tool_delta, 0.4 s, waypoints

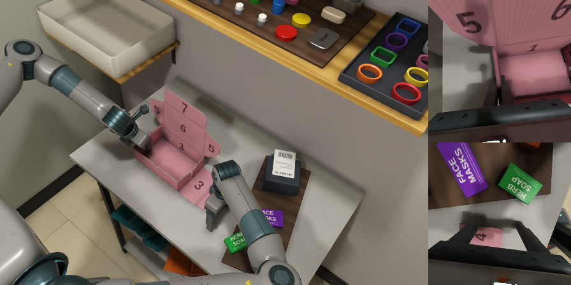R 83 1127 571, 0 100 0, -63 0 -78, 100. L -190 1098 844, 24 91 34, 78 3 -63, 9. Base. Camera 1142, 4 78 62, 100 -6 0

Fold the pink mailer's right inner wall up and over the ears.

R487500495501499500500 L499499500497501499491 B500500500
